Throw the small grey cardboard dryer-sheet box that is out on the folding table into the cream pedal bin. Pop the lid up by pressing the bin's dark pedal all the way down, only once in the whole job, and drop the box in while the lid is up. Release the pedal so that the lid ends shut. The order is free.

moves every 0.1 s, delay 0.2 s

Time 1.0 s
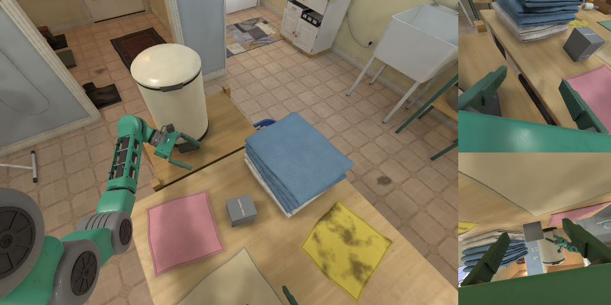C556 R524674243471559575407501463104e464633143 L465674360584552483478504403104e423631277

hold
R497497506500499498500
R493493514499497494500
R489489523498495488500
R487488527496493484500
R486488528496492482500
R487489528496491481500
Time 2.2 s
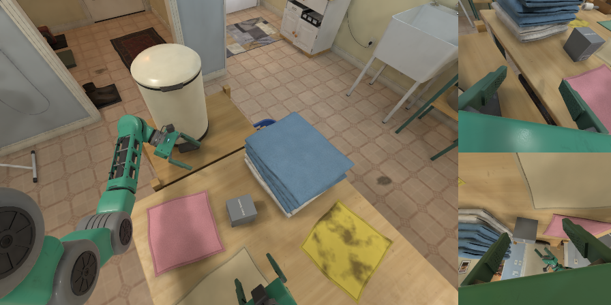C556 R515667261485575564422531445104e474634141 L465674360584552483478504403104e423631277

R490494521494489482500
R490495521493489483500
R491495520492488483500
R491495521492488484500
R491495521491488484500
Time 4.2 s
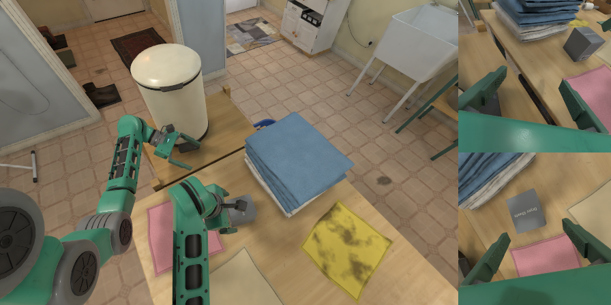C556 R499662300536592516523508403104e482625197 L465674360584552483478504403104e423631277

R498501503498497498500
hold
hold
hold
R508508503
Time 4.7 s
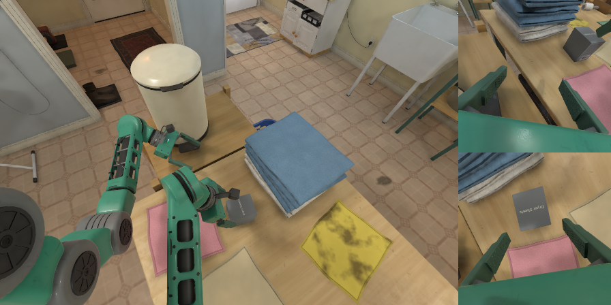C556 R497663303539591512529500404104e480621203 L465674359584552483478504403104e423631277

R515517504
R520525505
R519525506
R517526505500500501500
R515524505
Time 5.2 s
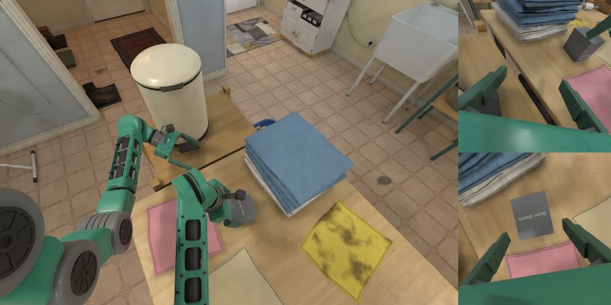C556 R503669305539591512529500404104e482621203 L465674360584552483478504403104e423631277

R514523504
R512521504
R511520503
R511518503500500500480
R510517503
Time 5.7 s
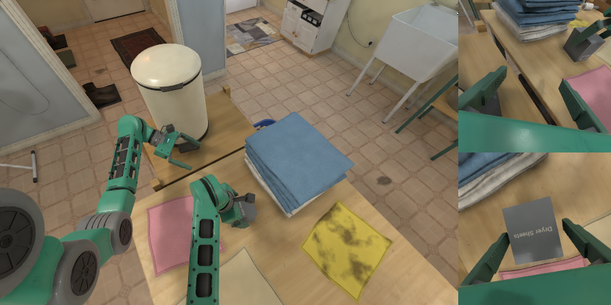C556 R509680307539591512529500404104e484621204 L465674360584552483478504403104e423631277

R509515503
R505510502
hold
hold
R500500500500500499477
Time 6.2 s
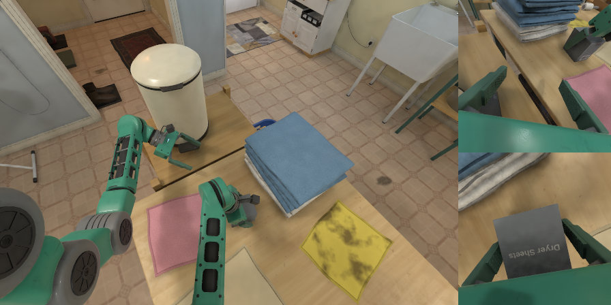C556 R513687308539592512529500404097e486620206 L465674360584552483478504403104e423631277

hold
hold
hold
hold
R500499500500500500495
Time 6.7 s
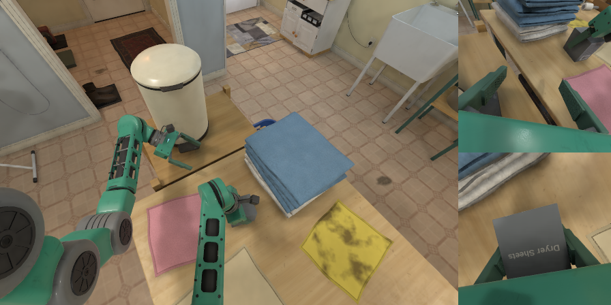C556 R513687308539591512529500404074e486620206 L465674360584552483478504403104e423631277

hold
hold
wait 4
R500494501 L502500496503500502460
R501487500500499501500 L504500490506500505460
R501478500501498501500 L506499482511500509460
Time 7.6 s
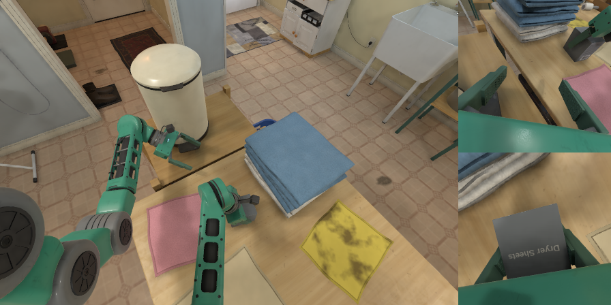C556 R513687308539591512529500404073e486620206 L465674360584552483478504403104e423631277

R502473498500497501500 L507498477513499511500
R502466499500496501500 L507497473515500512500
R503463500500494501500 L507497472515500512460
R504461501500493501500 L507496471516501513460
R504460500500491501500 L507496469515500513460
